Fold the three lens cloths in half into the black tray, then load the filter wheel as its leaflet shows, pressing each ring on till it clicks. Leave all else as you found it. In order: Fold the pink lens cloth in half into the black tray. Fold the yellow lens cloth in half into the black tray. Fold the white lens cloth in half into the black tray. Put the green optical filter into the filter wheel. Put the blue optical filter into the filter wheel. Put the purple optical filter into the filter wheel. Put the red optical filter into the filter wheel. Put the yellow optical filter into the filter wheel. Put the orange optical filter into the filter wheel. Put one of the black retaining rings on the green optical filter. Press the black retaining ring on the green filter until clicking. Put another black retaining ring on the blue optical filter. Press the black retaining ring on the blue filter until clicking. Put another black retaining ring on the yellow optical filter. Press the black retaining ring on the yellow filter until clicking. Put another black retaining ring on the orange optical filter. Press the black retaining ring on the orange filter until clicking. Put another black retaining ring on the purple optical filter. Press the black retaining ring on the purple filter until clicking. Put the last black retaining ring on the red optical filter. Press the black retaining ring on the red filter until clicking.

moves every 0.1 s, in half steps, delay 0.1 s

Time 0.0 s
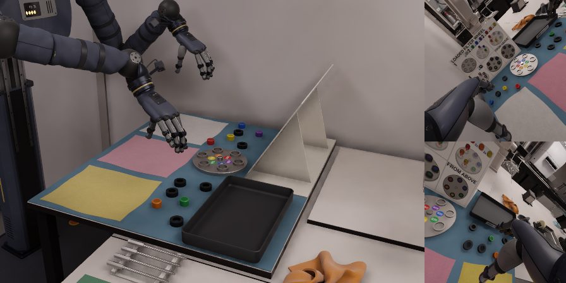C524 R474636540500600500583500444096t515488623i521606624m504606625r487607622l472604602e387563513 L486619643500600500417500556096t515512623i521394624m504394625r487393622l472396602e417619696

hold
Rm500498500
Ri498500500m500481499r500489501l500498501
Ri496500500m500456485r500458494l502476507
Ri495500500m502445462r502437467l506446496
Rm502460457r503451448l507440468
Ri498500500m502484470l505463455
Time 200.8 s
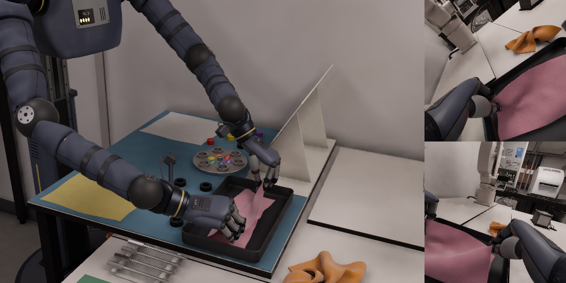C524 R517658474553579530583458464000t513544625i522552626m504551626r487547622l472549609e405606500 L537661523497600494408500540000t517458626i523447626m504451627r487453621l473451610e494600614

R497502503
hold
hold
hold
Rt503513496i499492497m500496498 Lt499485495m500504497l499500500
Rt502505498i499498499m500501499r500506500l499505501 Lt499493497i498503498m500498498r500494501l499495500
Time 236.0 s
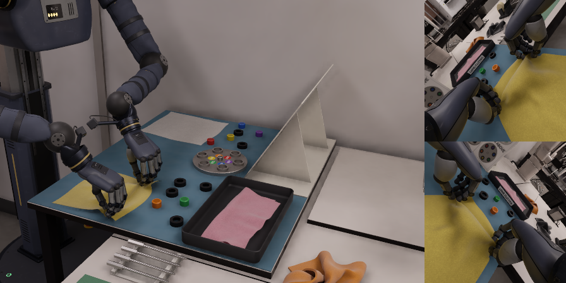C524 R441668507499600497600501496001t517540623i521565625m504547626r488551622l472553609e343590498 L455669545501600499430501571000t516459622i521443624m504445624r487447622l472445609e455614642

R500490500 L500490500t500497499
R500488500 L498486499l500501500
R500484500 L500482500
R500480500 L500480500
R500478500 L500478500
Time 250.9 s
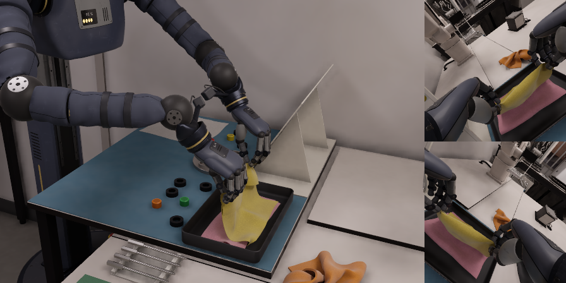C524 R514638480504599513596500474001t517540623i521565625m504547626r488551622l472553609e409586482 L529638519493599488414500552000t516459622i520444624m504445624r487447622l472446609e502597618

R524470491 L525472490
R529468488 L529470488
R533466487 L530468487
R533466487 L530470487
R533468484 L530472487
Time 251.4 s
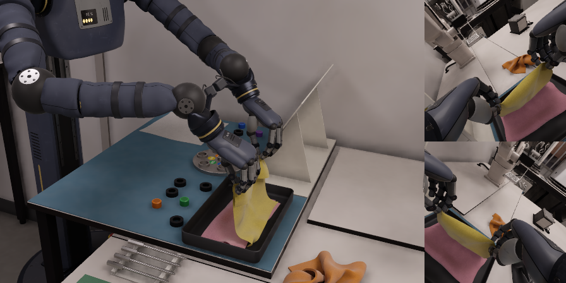C524 R521631478504599513597500474001t517540623i521565625m504547626r488551622l472553609e417582483 L536631516493599488414500552000t516459622i520444624m504445624r487447622l472446609e505592614

R533470487 L529476488
R529476488 L526478488
R525482490 L522484490
R521486492 L518486492
R515488492 L512490495
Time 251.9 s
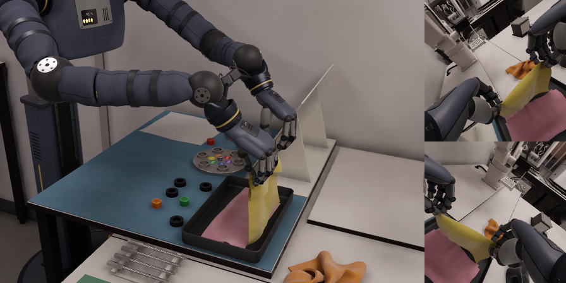C524 R529624474504599513596500474001t517540623i521565625m504547626r488551622l472553609e425577486 L543626513493599488414500552000t516459622i520444624m504445624r487447622l472446609e506587610

R511490494 L510492498
R505494497
L501498498
hold
L500500500
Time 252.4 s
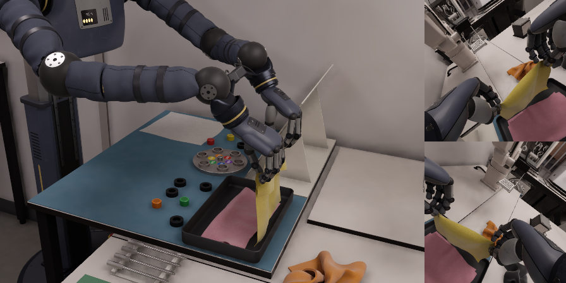C524 R531623473504599513596500474001t517540623i521565625m504547626r488551622l472553609e427576487 L544625512493599488414500552000t516459622i520444624m504445624r487447622l472446609e506587609

hold
hold
hold
hold
R500500500
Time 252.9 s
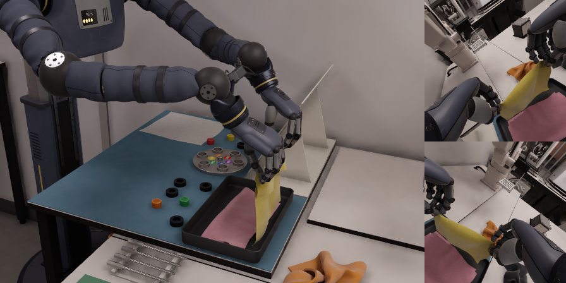C524 R531623473504599513596500474001t517540623i521565625m504547626r488551622l472553609e427576487 L545625512493599488414500552000t516459622i520444624m504445624r487447622l472446609e506587609

hold
hold
hold
hold
hold
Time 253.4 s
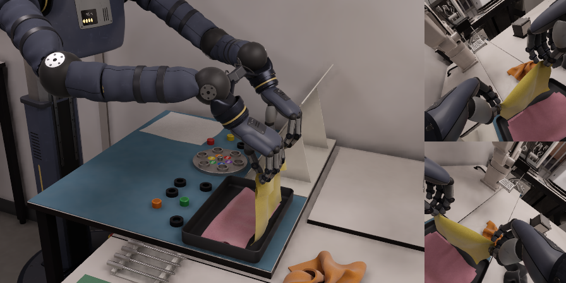C524 R531623473504599513596500474001t517540623i521565625m504547626r488551622l472553609e427576487 L545625512493599488414500552000t516459622i520444624m504445624r487447622l472446609e506587609

hold
hold
hold
hold
R500502500
hold
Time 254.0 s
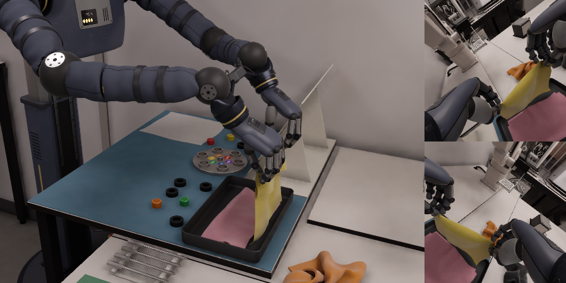C524 R531623473504599513596500474001t517540623i521565625m504547626r488551622l472553609e427576487 L545625512493599488414500552000t516459622i520444624m504445624r487447622l472446609e507587609

R499504502 L499500502
R499504502 L499502502
R497506500
R498506499 L497502500
R499506502
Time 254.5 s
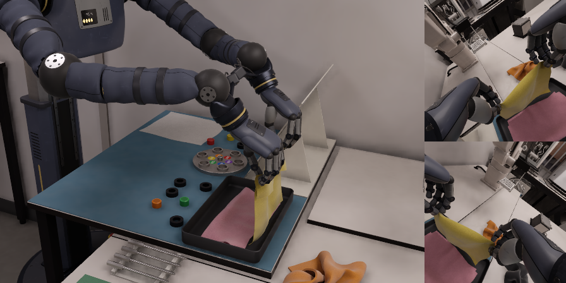C524 R531624473504599513596500474001t517540623i521565625m504547626r488551622l472553609e427577487 L544625512493599488414500552000t516459622i520444624m504445624r487447622l472446609e506587609

R499504502
R496504502 L499500502
R496504502 L496500502
R496504502 L496502502
R495504503
